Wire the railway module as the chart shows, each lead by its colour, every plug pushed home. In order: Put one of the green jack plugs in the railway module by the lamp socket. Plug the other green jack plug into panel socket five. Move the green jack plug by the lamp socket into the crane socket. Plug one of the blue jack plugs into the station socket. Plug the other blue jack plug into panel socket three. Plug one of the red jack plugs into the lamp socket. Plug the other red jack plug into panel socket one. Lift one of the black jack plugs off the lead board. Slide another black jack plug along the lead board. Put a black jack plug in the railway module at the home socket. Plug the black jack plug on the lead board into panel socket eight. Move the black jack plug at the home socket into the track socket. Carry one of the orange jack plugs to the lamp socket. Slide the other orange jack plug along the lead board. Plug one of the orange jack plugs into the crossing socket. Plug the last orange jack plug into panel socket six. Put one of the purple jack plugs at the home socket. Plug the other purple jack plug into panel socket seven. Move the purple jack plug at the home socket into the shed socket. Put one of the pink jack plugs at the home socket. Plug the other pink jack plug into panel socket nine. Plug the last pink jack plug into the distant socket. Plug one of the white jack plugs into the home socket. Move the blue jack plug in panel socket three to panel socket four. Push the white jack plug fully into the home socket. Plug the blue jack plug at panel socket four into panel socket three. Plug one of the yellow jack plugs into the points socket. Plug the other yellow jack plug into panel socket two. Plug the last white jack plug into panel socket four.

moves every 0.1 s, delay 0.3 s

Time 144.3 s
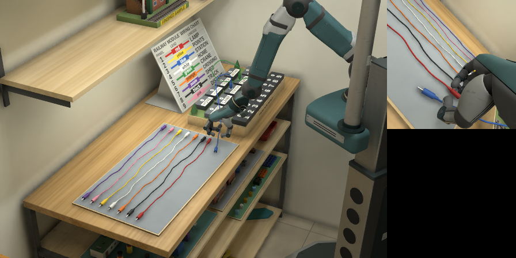C531 R527803737498600492404500527010t518529606i518565607m506543574e589669732

R496524489500497500500
R497522492
R499518495
R500513498
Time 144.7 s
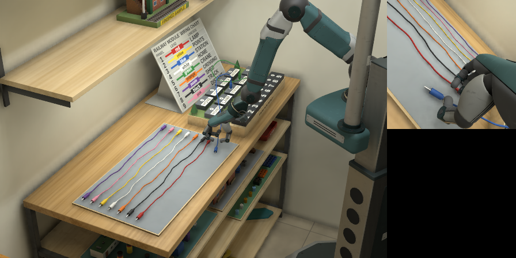C531 R525810733498600492403501524010t518529606i518565607m506543574e585675731

R500508499
hold
hold
hold
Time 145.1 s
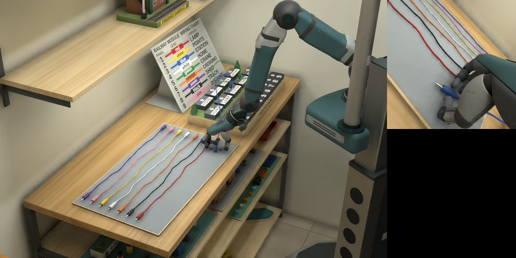C531 R525816732498600491403500523010t518529606i518565607m506543574e581680731

hold
Rt500504500i501495500
hold
hold
Rt500502500i500495500
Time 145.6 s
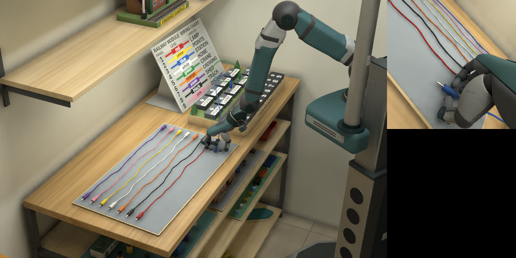C531 R525816732498600491403500523010t518529606i518565607m506543574e581680730

Rt500502500
Rt500498500i500495500
Rt500499499i500499499
Rm500500498
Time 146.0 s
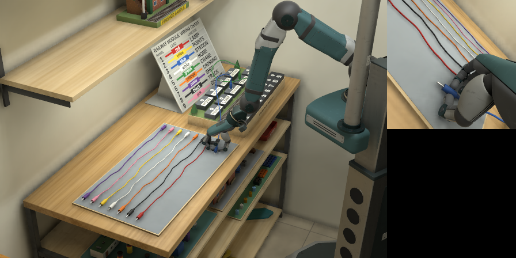C531 R525816732498600491403500523003t518534607i518559608m506543574e581680730

R500500500496505501500t500502499i500499499
R501501500490515504500i500499500m500500497
R501501501484522507500t500502500
R502502501482524508500
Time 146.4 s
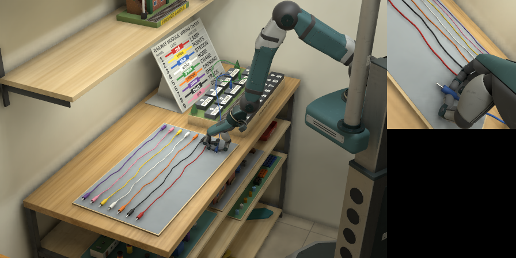C531 R525816732498600491403500524003t518532606i519557607m507543573e581680731

R501502500482523510500
R502502500482522512500
R501502500482520515500m500500499
R501503500482519517500
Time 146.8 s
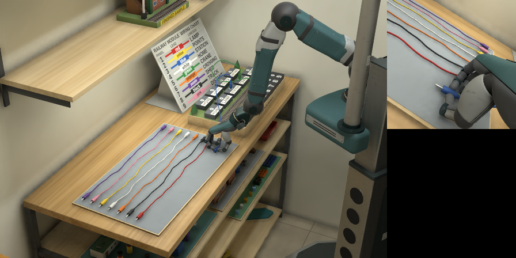C531 R525816731483594472415500552002t518534606i518557608m507543571e579682732

R501503500483516518500
R501503500485513517500
R501502500489508513500
hold
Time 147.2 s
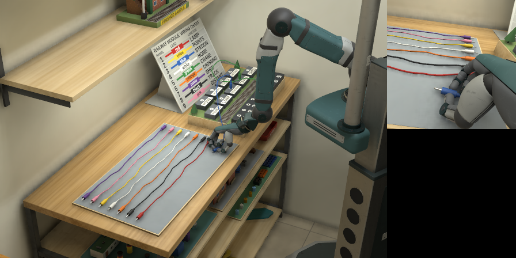C531 R524816731453578458433500574001t518534606i518557608m507543570e575690733

R500502499498501502500
hold
hold
hold
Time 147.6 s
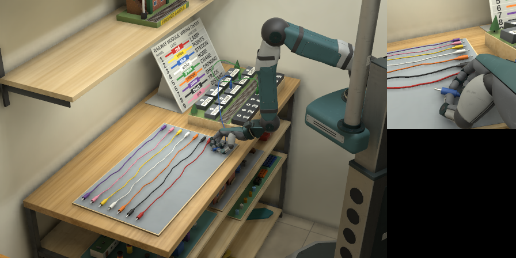C531 R524815731438564454440500580001t518534606i518557608m507543569e573696733

R500494500t500502499i500497499
R500485500t501505498i501495497m500501499
R500479501502499500500i501494497m500500497
R502476503505498499500t500503499i500497499
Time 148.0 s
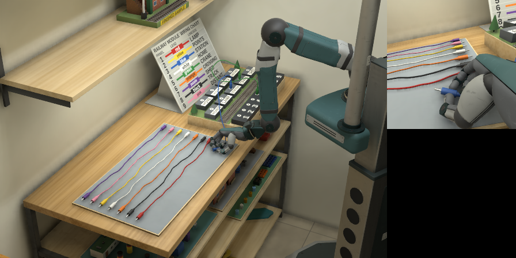C531 R524814731438564454441500580001t518534606i518557608m507543570e573695733

R505467510513494498500t500503499i500496499m500500497
R509458517522491497500m500500497
R512454521527488496500i501496498
R512455522528488495500t501504498m500501498
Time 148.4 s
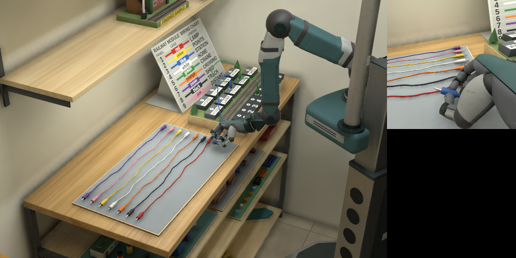C531 R525802734442571460436491577001t518534606i519556608m507544566e579684733

R511456522528488495500t501505497i501495497
R512458523528488494500t501506497m500501499
R514462525528488493500t500506498i501494497
R515468528528489493500
